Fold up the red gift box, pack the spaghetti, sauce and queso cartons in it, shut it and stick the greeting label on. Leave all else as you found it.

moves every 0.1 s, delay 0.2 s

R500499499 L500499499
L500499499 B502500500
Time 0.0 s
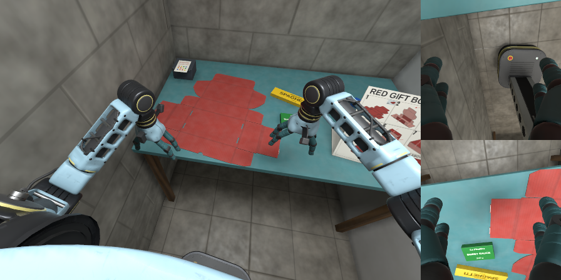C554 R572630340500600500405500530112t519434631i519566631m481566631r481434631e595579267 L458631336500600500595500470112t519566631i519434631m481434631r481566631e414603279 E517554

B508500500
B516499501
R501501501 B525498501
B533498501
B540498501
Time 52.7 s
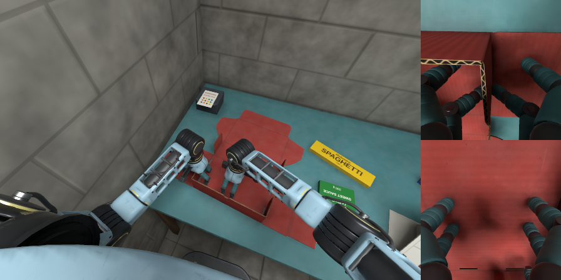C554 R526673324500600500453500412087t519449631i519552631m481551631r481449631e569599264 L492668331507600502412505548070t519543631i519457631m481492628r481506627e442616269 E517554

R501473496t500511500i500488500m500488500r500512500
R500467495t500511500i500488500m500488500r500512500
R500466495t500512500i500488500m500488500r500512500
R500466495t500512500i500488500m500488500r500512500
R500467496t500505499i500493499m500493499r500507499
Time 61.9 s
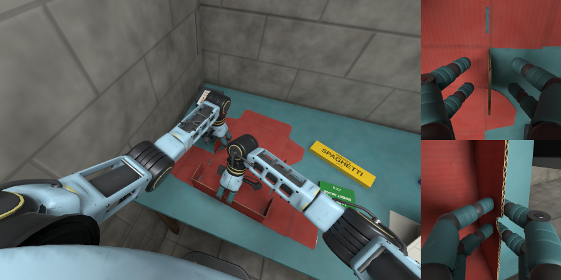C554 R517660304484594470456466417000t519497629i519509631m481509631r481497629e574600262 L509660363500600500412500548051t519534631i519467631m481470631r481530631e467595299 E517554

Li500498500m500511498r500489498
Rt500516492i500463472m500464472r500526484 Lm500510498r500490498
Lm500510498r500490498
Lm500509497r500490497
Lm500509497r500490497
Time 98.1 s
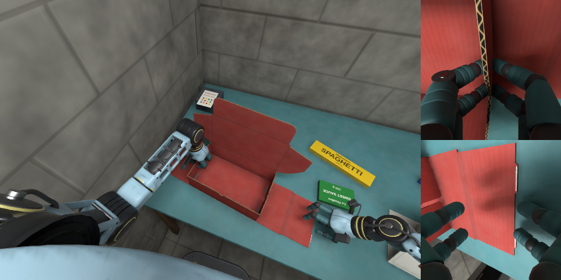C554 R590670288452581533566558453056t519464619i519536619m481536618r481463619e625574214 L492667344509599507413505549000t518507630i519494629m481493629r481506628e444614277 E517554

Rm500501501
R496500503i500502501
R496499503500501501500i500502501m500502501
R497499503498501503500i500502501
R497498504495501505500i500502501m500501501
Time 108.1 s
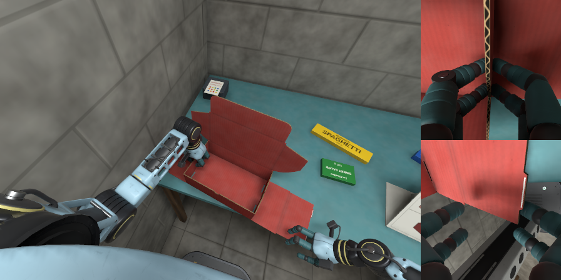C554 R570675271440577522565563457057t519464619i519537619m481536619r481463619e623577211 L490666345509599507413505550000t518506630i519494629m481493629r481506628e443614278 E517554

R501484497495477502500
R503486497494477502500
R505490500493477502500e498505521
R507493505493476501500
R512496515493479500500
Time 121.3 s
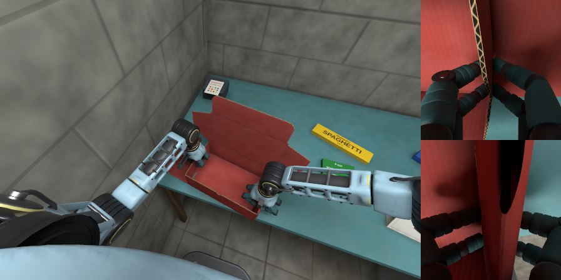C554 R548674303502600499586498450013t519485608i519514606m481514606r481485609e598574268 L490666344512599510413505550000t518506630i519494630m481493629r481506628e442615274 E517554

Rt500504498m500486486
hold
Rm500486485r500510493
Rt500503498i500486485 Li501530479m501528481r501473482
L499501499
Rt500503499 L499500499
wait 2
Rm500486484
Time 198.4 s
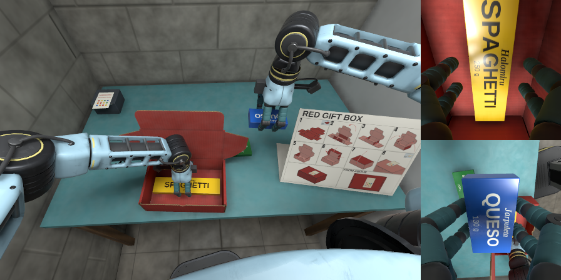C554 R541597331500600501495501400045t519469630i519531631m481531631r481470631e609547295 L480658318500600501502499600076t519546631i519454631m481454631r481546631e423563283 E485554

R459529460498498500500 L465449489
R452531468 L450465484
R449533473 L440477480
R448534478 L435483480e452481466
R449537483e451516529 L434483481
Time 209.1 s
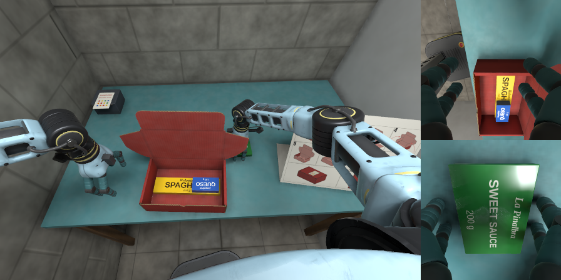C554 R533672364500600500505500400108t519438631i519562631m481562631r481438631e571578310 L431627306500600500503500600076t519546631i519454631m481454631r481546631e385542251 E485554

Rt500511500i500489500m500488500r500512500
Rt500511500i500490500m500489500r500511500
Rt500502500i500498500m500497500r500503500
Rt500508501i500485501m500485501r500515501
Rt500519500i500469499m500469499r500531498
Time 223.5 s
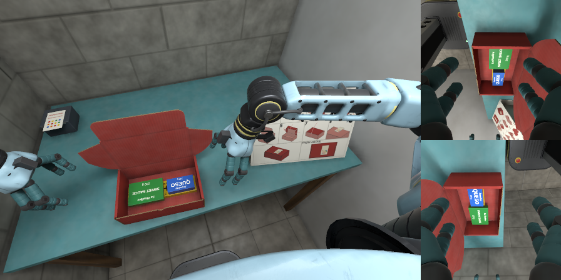C554 R512611311470595494521500402099t519442631i519558632m481557631r481442631e604554301 L409611293530595507478500598076t519546631i519454631m481454631r481546631e376548215 E485554

E551496
E581494
E597493
E591494
E564495
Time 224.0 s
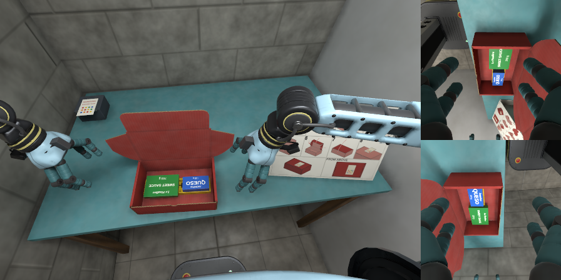C553 R529612307469595500501500400099t519442631i519558632m481557631r481442631e617554278 L424612311531595500499500600076t519546631i519454631m481454631r481546631e376549242 E497553

hold
hold
hold
hold
hold
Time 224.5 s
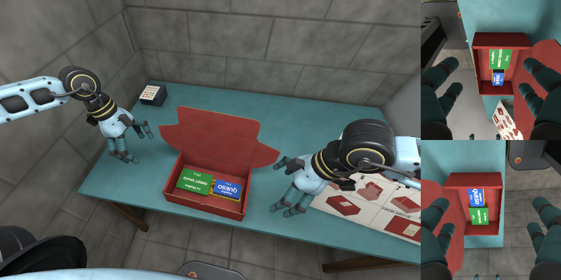C552 R549612297471595508473500404099t519442631i519558632m481557631r481442631e626555245 L449612329530595492527500596076t519546631i519454631m481454631r481546631e384549276 E513552

hold
R509487505501500505500t500503500i500498500m500497500r500502500 L496491501499500497500t500495500i500504500m500503500r500497500
R516475512503500510500t500511500i500490500m500489500r500511500 L492483503499500494500t500487500i500512500m500512500r500488500
R517470520504500514500t500511500i500490500m500489500 L491478508498500492500t500487500i500512500
R512475523504500516500t500511499i500490499m500489499r500510499 L493480512498500491500t500488500i500512500m500512500r500488500
R505482526504500517500t500511499i500490499m500489499r500510499 L497488519497500491500t500488500i500512500m500512500r500488500
R501486529505500518500t500511500i500489500m500489500r500511500 L500496525497500492500t500490500i500512500m500512500r500488500
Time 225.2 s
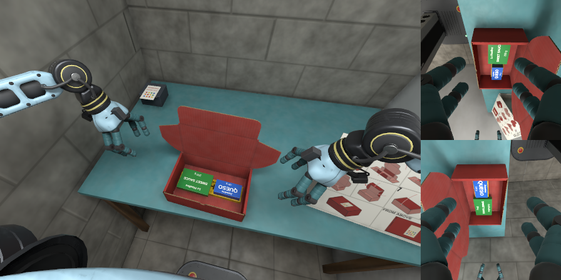C552 R553605301461591511473500404081t519453631i519549632m481548631r481451632e627554240 L447607331536593490527500596054t519534631i519464631m481463631r481536631e384549274 E513552

R497488530505500518500t500513500i500488500m500488500r500512500 L504503527497500493500t500495500i500505500m500505500r500495500
R496490529505501518500t500512500i500488500m500488500r500512500 L506506527498500494500t500497500i500505500m500506500r500495500
R495491529505501518500t500512500i500488500m500488500r500512500 L508508525499500495500t500496499i500507498m500507498r500493498
R494492528505501518500t500505500i500488500m500489500r500512500 L508508524499500496500t500499501i500503500m500503500r500497500
R493493528505501518500t500505500i500495500m500495500r500505500 L508509524499499496500t500496499i500507498m500507498r500493498
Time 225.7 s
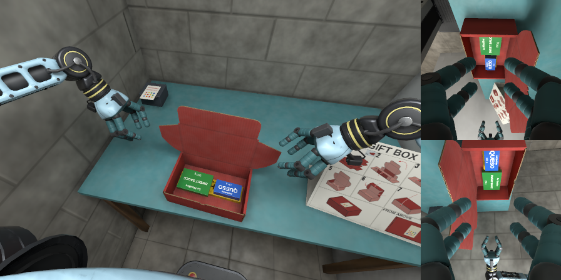C552 R552599313439578516473499404046t519471631i519533631m481532631r481467631e627555239 L448606342546588486527501596032t519523631i519475631m481475631r481525631e387547281 E513552

R493493529505501518500i500494500m500496500r500505500 L508510525499499496500t500501501i500499501m500499501r500501501
R493493529505501517500t500503499i500495499m500496499r500504499 L508510525499499496500t500501500
R492493529505501517500t500507498i500488497m500488497r500512497 L509510525499500496500
R492493528505501518500t500502500i500496499m500496499r500504499 L509510524499500496500t500501500m500499500e523503524
R493494526505501517500t500498501i500502501m500502501r500499501 L508510523499500496500e523504522
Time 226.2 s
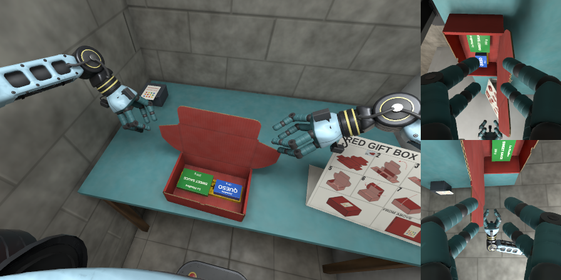C552 R549595327420557521473498404026t519479630i519521630m481521630r481479630e624561246 L452611354551584483527502596028t519522631i519478631m481478631r481522631e396548293 E513552

R495495519504501512500 L506507516500499497500e517503516
Ri500503501
hold
R500499498500500501500r500499500
hold
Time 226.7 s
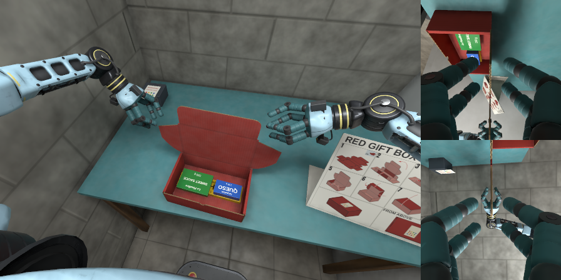C552 R546593335413543524473498404028t519477631i519522631m481522631r481478631e621566249 L454614360555582483527503596028t519522631i519478631m481478631r481522631e401549298 E513552

hold
hold
hold
hold
R499499499 L499499499
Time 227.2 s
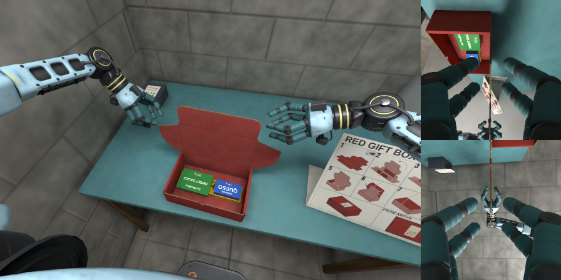C552 R546593335412542523473498404028t519477631i519522631m481522631r481478631e621566250 L454614360555582483527502596028t519522631i519478631m481478631r481522631e401549298 E513552

L499499500
hold
hold
R500500499
hold
hold
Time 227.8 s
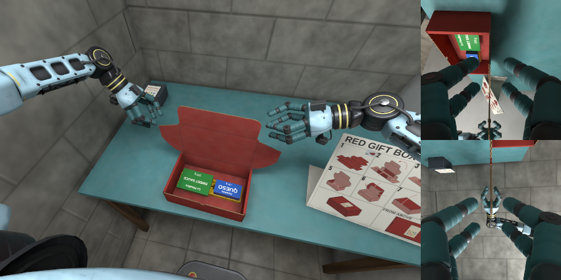C552 R546593335412542524473498404028t519477631i519522631m481522631r481478631e621566250 L454614360555582483527502596028t519522631i519478631m481478631r481522631e402549298 E513552

R492504501 L505507497
R483508503 L511515495
R476511505 L515522494
R474512506e490503516 L516524494
R474512506 L516524494500500500500
R475511505 L516522494
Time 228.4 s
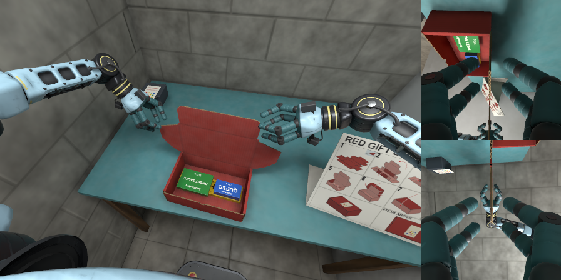C552 R541596337412542523473498404029t519477631i519522631m481522631r481478631e619568252 L457619359555582483527502596028t519522631i519478631m481478631r481522632e402550299 E513552

R483507503 L511515495
L506508497
hold
hold
R500499498
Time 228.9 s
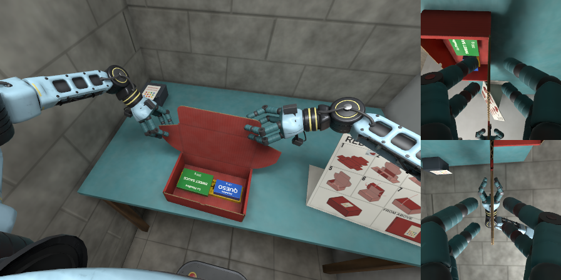C552 R533600339412542523473498404029t519477631i519522631m481522631r481478631e616569257 L462626358555582483527502596028t519522631i519478631m481478631r481522632e405553301 E513552

hold
Rt500505500i500495500m500495500r500505500 Lt500495500i500506500m500505500r500494500
hold
Rt500505500i500495500m500495500r500505500 Lt500495500i500506500m500505500r500494500
Rt500505500i500495500m500495500r500505500 Lt500495500i500506500m500505500r500494500
Rt500505500i500495500m500495500r500505500 Lt500495500i500506500m500505500r500494500
Rt500505500i500495500m500495500r500505500 Lt500495500i500506500m500505500r500494500
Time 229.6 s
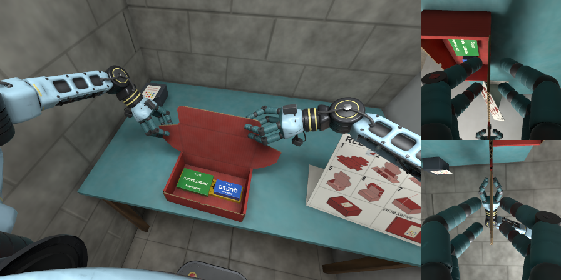C552 R533600338412542524473498404019t519482631i519518631m481518631r481482631e616569257 L462626358555582483527502596018t519517631i519483631m481482631r481517632e405553301 E513552

Rt500505500i500495500m500495500r500505500 Lt500495500i500506500m500505500r500494500
Rt500505500i500495500m500495500r500505500 Lt500495500i500506500m500505500r500494500
Rt500505500i500495500m500495500r500505500 Lt500495500i500506500m500505500r500494500
Rt500505500i500495500m500495500r500505500 Lt500495500i500505499m500505500
Rt500503500i500495500m500495500r500505500 Lt500499500i500503499m500501500r500498499
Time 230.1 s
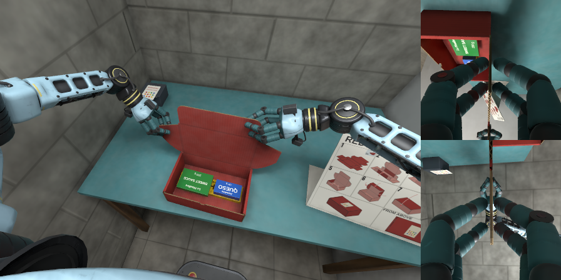C552 R533600338412542524473498404005t519490631i519511631m481511631r481489631e616569257 L462626358555582483527502596003t519510631i519491632m481489631r481509632e405553301 E513552

Rt500505498i500493497m500493497r500507497 Lt500491495i500516492m500513493r500485492
R500500499t500513493i500480489m500480489r500519489 Lt500483490i500528483m500526484r500473483
Rt500521487i500469479m500469479r500530479 Lt500477485i500535474m500533476r500466474
Rt500522486i500467476m500468476r500532477 Lt500479487m500532478r500467476
Rm500468477
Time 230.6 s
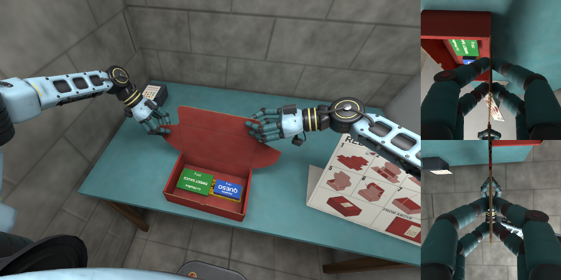C552 R533600339412542523473498404000t519494631i519507631m481507631r481493631e616569257 L462626358555582483527502596000t519506630i519493631m481492630r481506631e405553301 E513552

Li500534475
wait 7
R500499495511500497500
R499500491523500493500
R497501486533500491500
R497503483537500490500
R496506481540500489500
R496508481542500488500t500519488m500471478
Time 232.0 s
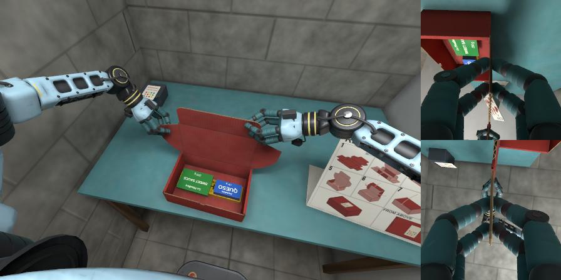C552 R532600337415542532473518405000t519495630i519507631m481506630r481493631e618569253 L462626358555582483527503596000t519506630i519494631m481493630r481505631e405553301 E513552

R496512481544500487500
R496514482546500487500
R496517484547499486500i500467476m500472480
R496518486548499486500
R497520489548500486500
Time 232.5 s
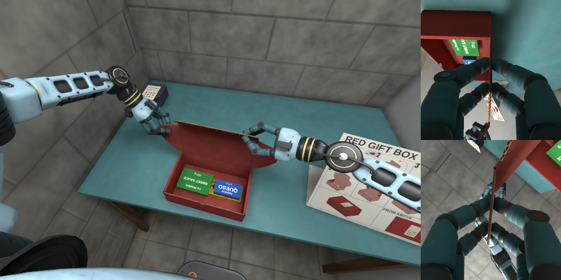C552 R531603330421529554481571433000t519495630i519507631m481504630r481492631e622574243 L462626358555582483527502596000t519506630i519494631m481493630r481505631e405553301 E513552

R498522492548501487500
R501523495548502487500
R503524497548502487500
R503523500546502488500
R503521502543502489500
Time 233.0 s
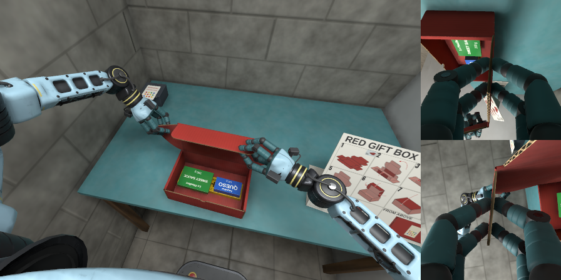C552 R529610326423504564498600492000t519495629i519508631m481504630r481492631e606603223 L462626358555582483527502596000t519506630i519494631m481493630r481505631e405553301 E513552

R503515503532502492500
R503509502520501495500
hold
Rt500518489i500466475r500533476
hold
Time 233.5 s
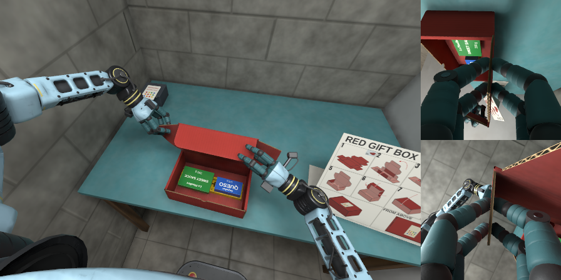C552 R530617327423481560512589544000t519495629i519508631m481505630r481492631e582616219 L462626358555582483527502596000t519506630i519494631m481493630r481505631e405553301 E513552

hold
R502499498499501500500t500517490i500468477m500473481r500532477
R502496498492501502500t500509495i500483491m500486492r500517491
R501493497483501505500t500499500i500501500m500501500r500499500
R501490495476501507500t500498500i500502500m500502500r500498500
R501489495472501508500t500496500i500504500m500504500r500496500
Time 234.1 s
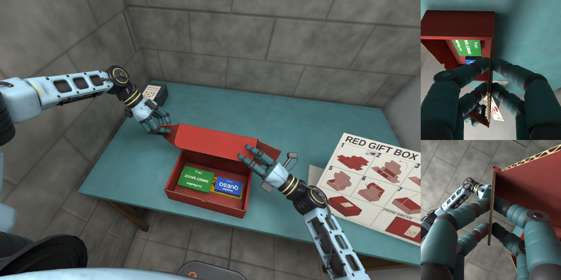C552 R530617327423481560512589544000t519494630i519508631m481505630r481492631e582616219 L462626358555582483527502596000t519506630i519494631m481493630r481505631e405553301 E513552

R500486496468500509500t500489500i500512500m500513500r500490500
R500482497463500511500t500485500i500513500m500515501r500487499
R500479499460500512500t500487500r500488499
R502479500460500512500t500495501r500491499
R507481499463500511500m500503500r500495499
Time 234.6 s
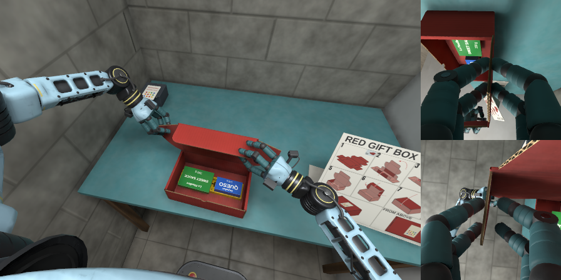C552 R529613327424498565502600504019t519482630i519518631m481516631r481480631e598609219 L462626358555582483527502596000t519506630i519494631m481493630r481505631e405553301 E513552

R513483496467500509500r500502500e543436529
R521484490474500507500r500505500
R527484485480500505500r500505501
R535481483479500505500
R539478484474501505500
